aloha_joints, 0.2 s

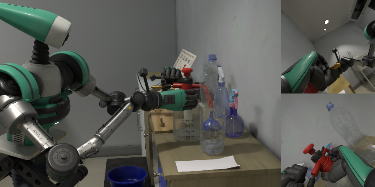R joints 56 15 -53 104 6 -38 119, 582 153 1038, 24 96 -14, 97 -23 8, 51, tips 15 13 125, 21 80 126, 4 79 126, -13 78 122, -28 85 109. L joints 41 40 -8 94 137 -76 -63, 495 153 1061, 2 -88 -47, -3 47 -88, 0, tips 19 -37 106, 19 -54 108, 7 -45 63, -10 -43 56, -22 -42 51. Torso joints 193. Base. Camera 806 -1167 1331, -29 94 -21, 96 28 -5
[0.723, 0.698, -0.147, 1.636, 2.396, -1.318, -1.094, 0.00, 0.019, -0.037, 0.106, 0.019, -0.054, 0.108, 0.007, -0.045, 0.063, -0.010, -0.043, 0.056, -0.022, -0.042, 0.051, 0.979, 0.263, -0.918, 1.811, 0.104, -0.672, 2.082, 0.53, 0.015, 0.013, 0.125, 0.021, 0.080, 0.126, 0.004, 0.079, 0.126, -0.013, 0.078, 0.122, -0.028, 0.085, 0.109, 0.193, 0.000, 0.000, 0.000]

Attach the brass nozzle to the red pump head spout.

[0.730, 0.697, -0.146, 1.628, 2.397, -1.321, -1.092, 0.00, 0.019, -0.042, 0.103, 0.020, -0.047, 0.104, 0.007, -0.045, 0.063, -0.010, -0.043, 0.057, -0.022, -0.042, 0.051, 0.977, 0.264, -0.918, 1.815, 0.105, -0.672, 2.083, 0.38, 0.015, 0.027, 0.124, 0.021, 0.070, 0.125, 0.004, 0.072, 0.124, -0.013, 0.076, 0.122, -0.028, 0.085, 0.109, 0.193, 0.000, 0.000, 0.000]
